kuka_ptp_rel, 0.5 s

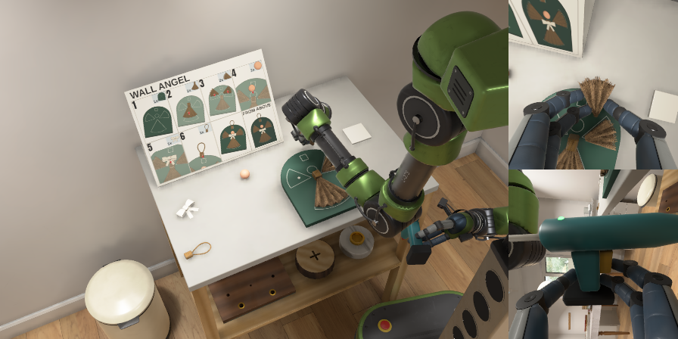R joints -55 -17 68 142 -90 25, 134 138 46, -14 99 -4, 17 -2 -99, 35, tips 0 -29 146, 12 31 147, -12 15 147. L joints 25 1 108 43 -94 87, 514 338 90, 29 9 -95, 34 -94 2, 21, tips 0 23 145, 12 -21 146, -12 -9 147. Torso joints 679. Base. Camera -508 627 1234, 63 -7 -77, -18 -98 -5

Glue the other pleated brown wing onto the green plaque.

R: GRIP(19.4)
L: PTP_REL {A1 5.84, A2 -6.69, A3 6.93, A4 -3.79, A5 9.15, A6 23.96}
L: GRIP(5.5)
